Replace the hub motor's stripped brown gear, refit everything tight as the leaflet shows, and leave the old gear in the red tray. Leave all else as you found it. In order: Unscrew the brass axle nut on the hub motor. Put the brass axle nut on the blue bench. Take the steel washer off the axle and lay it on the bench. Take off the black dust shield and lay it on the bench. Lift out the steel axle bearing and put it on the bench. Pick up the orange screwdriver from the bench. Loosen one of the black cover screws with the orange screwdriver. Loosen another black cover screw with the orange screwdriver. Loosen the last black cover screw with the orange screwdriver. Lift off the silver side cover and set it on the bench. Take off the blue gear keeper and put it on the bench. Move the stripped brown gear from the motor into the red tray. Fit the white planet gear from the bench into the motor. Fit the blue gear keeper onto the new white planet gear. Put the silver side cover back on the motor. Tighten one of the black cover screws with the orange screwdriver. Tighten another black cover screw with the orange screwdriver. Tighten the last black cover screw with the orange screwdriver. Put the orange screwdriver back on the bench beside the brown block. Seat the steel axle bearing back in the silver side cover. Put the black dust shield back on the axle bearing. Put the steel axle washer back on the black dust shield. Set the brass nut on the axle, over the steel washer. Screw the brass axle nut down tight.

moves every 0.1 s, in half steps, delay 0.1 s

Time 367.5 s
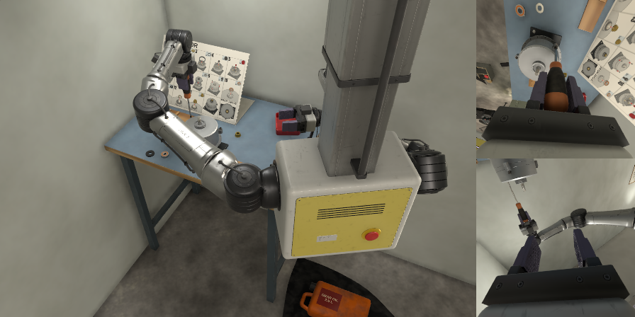C544 R528728536400500490510500400056e645753508 L444714575500600500505500600029e430682495

L501500501500376500500
L499498501500376500500
L497500500499376499500e501494499
L499500501499376499500
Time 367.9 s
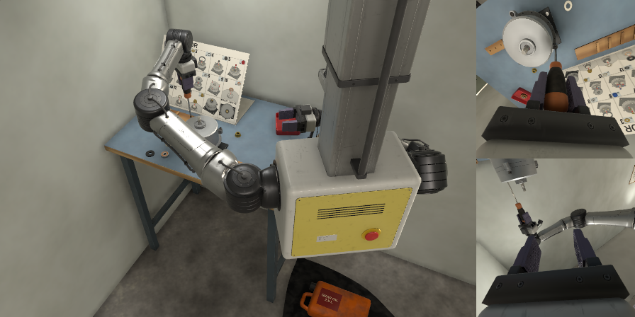C544 R528728536400500490510500400056e645753508 L444714575500600500433500574029e431681495

L499498501500378500500
L499500501500378500500e500498497
L499500499500376500500
L499500499500376500500
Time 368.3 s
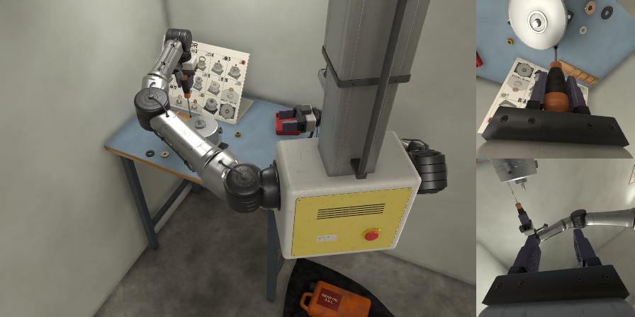C544 R528728536400500490510500400056e645753508 L444715575500600500400500494029e431681495

L499498499500376500500e498496496
L499500499500376500500
L499498499500376500500e500490497
L499500499500380500500
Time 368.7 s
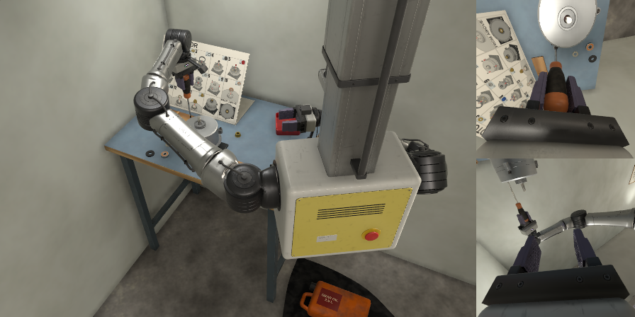C544 R528728536400500490510500400056e645753508 L443715575500600500442500418029e431680495

L499498499500398500500
L499502499500422500500
L500508500500456500500
L500514500500492500500
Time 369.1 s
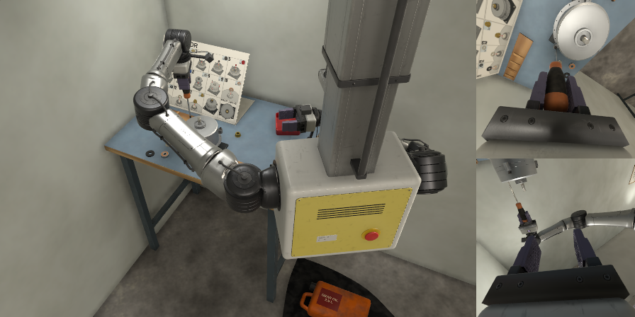C544 R528728536400500490510500400056e645753508 L443715575500600500505500400029e430680495

L501510501500544500500e500500500
L500504500500590500500e500498500
L501504501500616500500
L501504501500620500500
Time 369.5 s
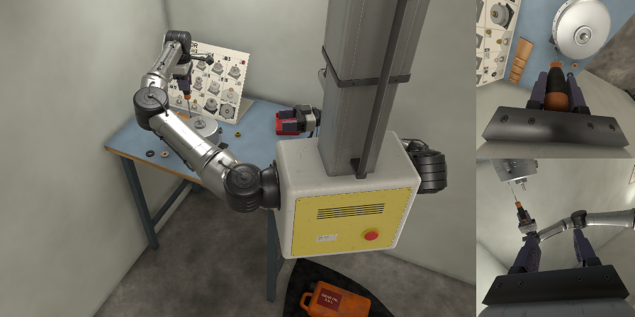C544 R528728536400500490510500400056e645753508 L443716575500600500466500406029e430680495

L501504501500622500500
L500504500500622500500e500502500
L500504500500622500500
L501504501500622500500
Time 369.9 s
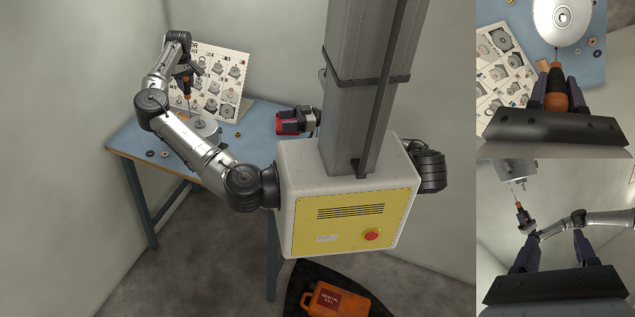C544 R528728536400500490510500400056e645753508 L443716575501600500403501475029e431681495

L503504500501622501500e499502499
L501504499501620501500
L501504499500622500500
L500504500500622500500
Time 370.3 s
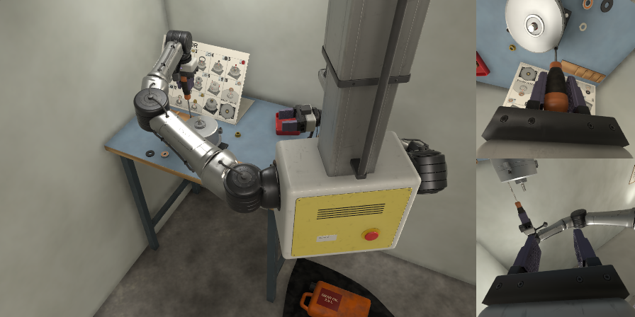C544 R528728536400500490510500400056e645753508 L444716575500600500413500548029e431682495

L501504499500622500500e499500499
L501504499501620501500
L501504499501620501500
L499504499500622500500
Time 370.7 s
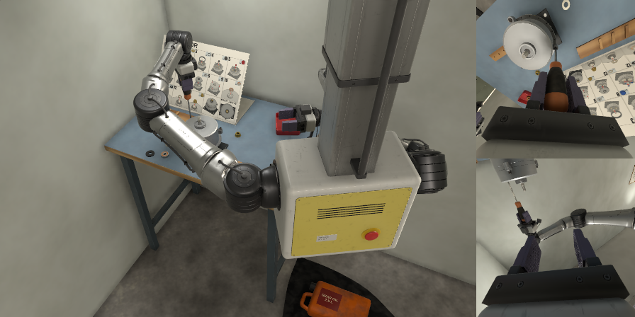C544 R528728536400500490510500400056e645753507 L444716575500600500481500598029e430682495

L499504499500620500500e499500499
L499504499500620500500
L499504499500622500500
L499504499500622500500
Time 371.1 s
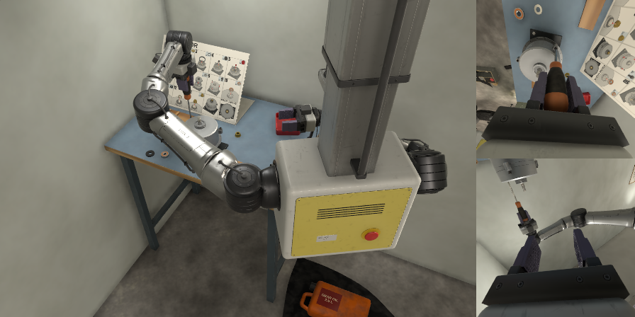C544 R528728536400500490510500400056e645753508 L444716574500600500570500571029e430683495

L499504499500620500500e499500499
L499504499500612500500
L499504499500572500500
L500504500500530500500
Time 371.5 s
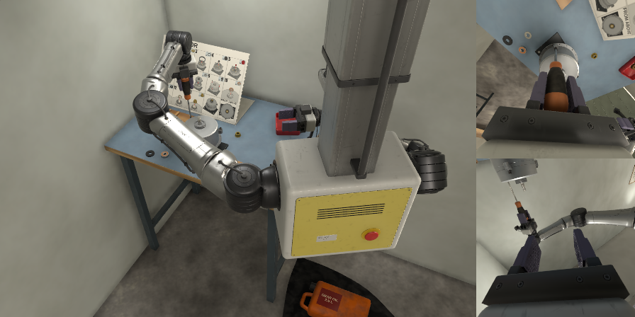C544 R528728536400500490510500400056e645753508 L443716574500600500600500509029e430683495

hold
hold
L501496499500496500500
L501492499500486500500
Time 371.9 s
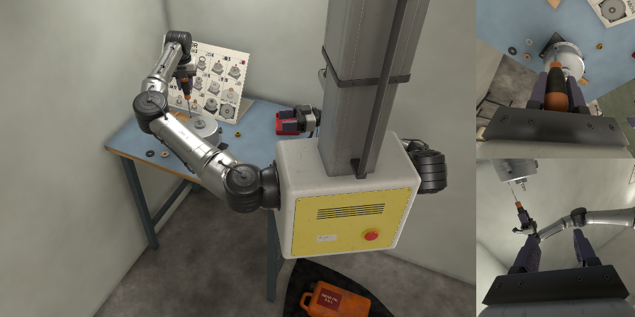C544 R528728536400500490510500400056e645753508 L443716574500600500600500503029e430683495

L500490500500446500500
L501494501500404500500e501494499
L501498501500382500500
L501500501500378500500
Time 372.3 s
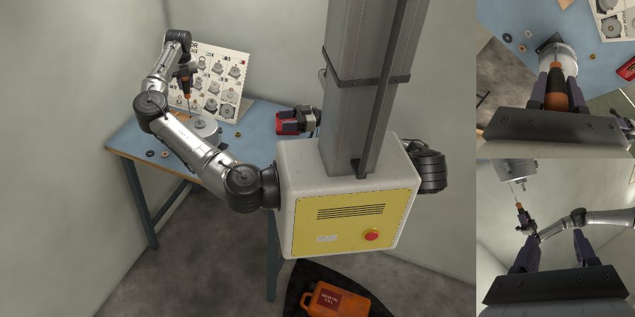C544 R528728536400500490510500400056e645753508 L444715574500600500587500549029e430683495

L501500501500376500500e501494501
L501500501500376500500
L500498503500376500500
L499500501500376500500e501496501
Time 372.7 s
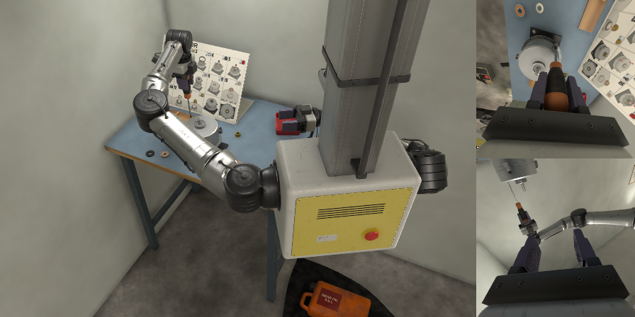C544 R528728536400500490510500400056e645753508 L444715575500600500517500599029e430682495

L499500501500376500500
L499498501500376500500
L499500501499376499500e503494500
L499500501500376500500
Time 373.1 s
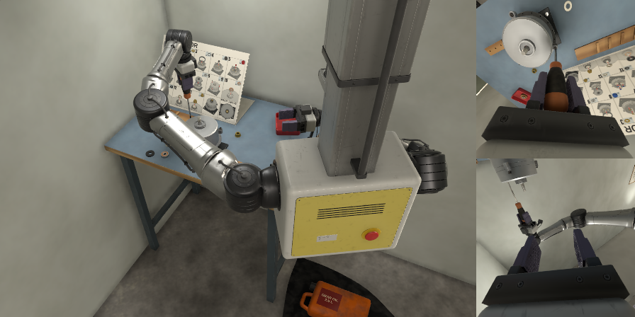C544 R528728536400500490510500400056e645753508 L444715575500600500433500574029e431681495

L499498501500376500500
L500498500500376500500e501494501
L499500499500378500500
L499500499500376500500
